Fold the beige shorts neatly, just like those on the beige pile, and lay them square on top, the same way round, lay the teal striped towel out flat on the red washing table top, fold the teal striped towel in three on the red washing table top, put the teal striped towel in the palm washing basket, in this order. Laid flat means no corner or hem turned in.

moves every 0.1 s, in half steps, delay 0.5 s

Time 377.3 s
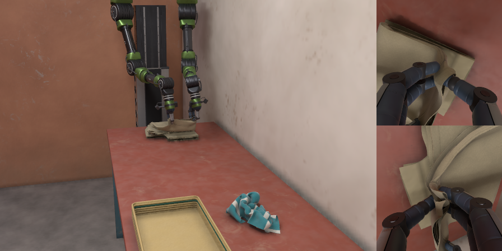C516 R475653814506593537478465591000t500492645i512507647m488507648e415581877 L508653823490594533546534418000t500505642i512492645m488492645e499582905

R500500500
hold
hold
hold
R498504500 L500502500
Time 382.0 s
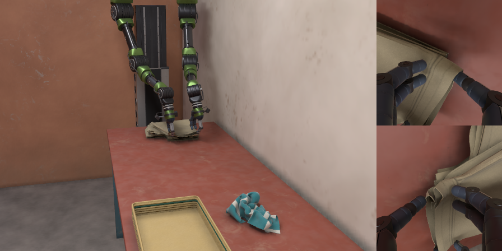C516 R476666800508595530478472594036t500473645i512526646m488526646e422573865 L512665810492596525546526415036t500527645i512474647m488474647e501575891

R501470490481504496500 L503470490481500496500
R501462494479504494500 L499462494481500494500
R500460498481504494500 L500460500481500494500
R498458502483502496500 L500460502483500494500
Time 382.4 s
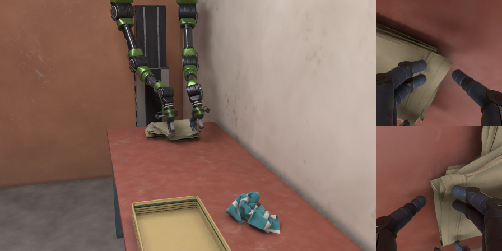C516 R477665796511597521479482596036t500473645i512526646m488526646e420575867 L513664806494599516548517414036t500527646i512474647m488474647e501576894

R498458504485502496500 L498458504485500496500
R497458506488502497500 L499458506488500497500
R497458508488502497500 L497458510488500497500
R493458513490502497500 L496458515488500497500
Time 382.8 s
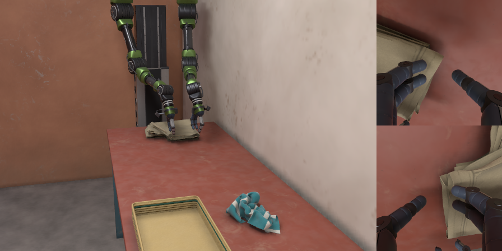C516 R477660794514599509481494598036t500473645i512526646m488526646e416579874 L513660803497600505548506412036t500527646i512474647m488474647e500580901

R494456517490502497500 L494456519488500497500
R491456523490502497500 L495454523490498497500
R491458523490502497500 L493456525490498497500
R492470517 L494470517
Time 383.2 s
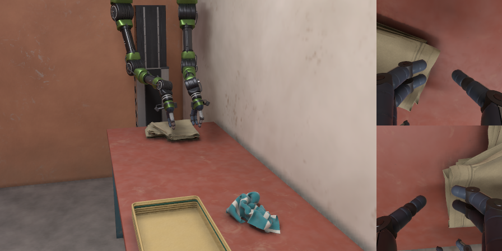C516 R477652794516599500482503598036t500473645i512526646m488526646e413582880 L513652804500600496548496412036t500527646i512474647m488474647e499583908

R497484508496500498500
hold
hold
hold
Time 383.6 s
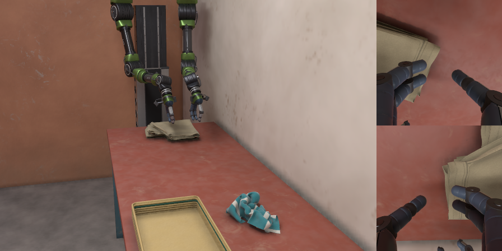C516 R476645797518598493483510598036t500473645i512526646m488526646e409585886 L513644807501599488548489413036t500527646i512474647m488474647e498586916

R491492509500500502500 L497490510
R484482518500502502500 L494480521500500498500
R477474527498502504500 L491472531500498496500
R473468531498502504500 L490468535
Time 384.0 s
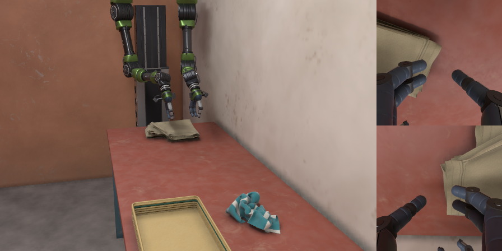C516 R475642798519598491484513598036t500473645i512526646m488526646e408585888 L512642808502599486548487413036t500527646i512474647m488474647e498586917

R468464536499504506500 L488464540502496496500
R466460536499504508500 L487460542502496496500
R462458539499504508500 L485458546502496496500
R461454543499504508500 L485454548501496494500
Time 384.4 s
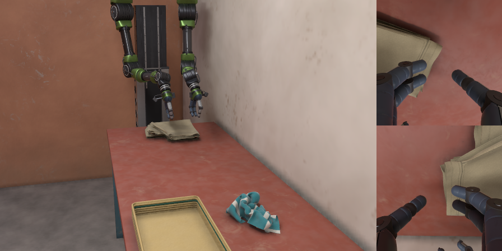C516 R474641799518598491484512598036t500473645i512526646m488526646e407586889 L512641809502599486548487413036t500527646i512474647m488474647e498586919

R457452545499504508500 L484452552501496494500
R455450547499504508500 L484450554501496494500
R455450547499504508500 L484450554504496496500
R457450547499504508500 L484450554504496496500
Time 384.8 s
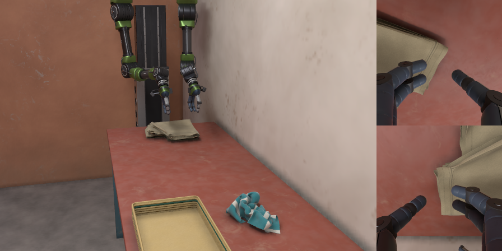C516 R469635805515598489486513598036t500473645i512526646m488526646e403587894 L510634816505599487550486414036t500527646i512474647m488474647e497588925

R457450545497504510500 L484450552501496494500
R457452545499504510500 L484452552501496494500
R461454543499504508500 L486454550501496494500
R462458540499504508500 L487458548504496496500
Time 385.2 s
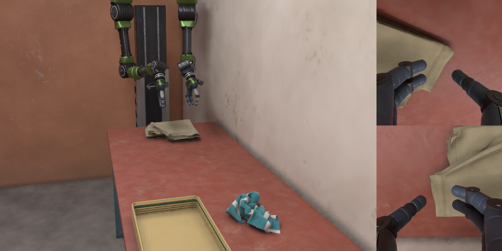C516 R460625813509599488488513598036t500473645i512526646m488526646e396589902 L507625826509599487552484416036t500527646i512474647m488474647e496589934

R466460538499504508500 L487462544
R468464534 L488464540502498496500
R473470529499502506500 L490470533502498496500
R478476523 L493474527
